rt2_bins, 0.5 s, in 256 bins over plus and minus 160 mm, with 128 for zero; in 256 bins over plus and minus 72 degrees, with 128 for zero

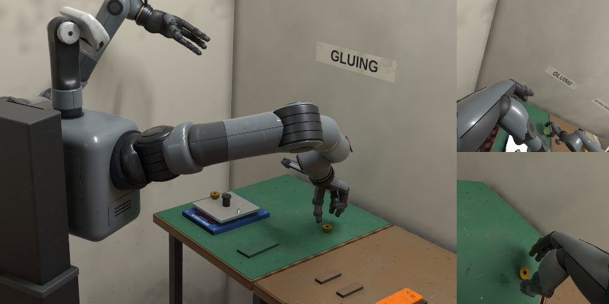R 580 -417 54, -1 0 -100, 96 -28 0, 50, tips 17 13 124, 27 80 124, 6 80 125, -13 41 66. L 580 21 477, -21 -90 -39, -95 10 29, 96, tips 17 13 122, 29 -106 123, 6 -107 125, -18 -107 121. Camera -1000 -973 866, 82 45 -36, 49 -87 3

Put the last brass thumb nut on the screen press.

0 128 126 112 128 128 128 147 128 130 128 128 126 128 128 125 128 128 128 129 128 128 128 128 128 128 0 128 128 128 128 128 128 128 128 128 128 128 128
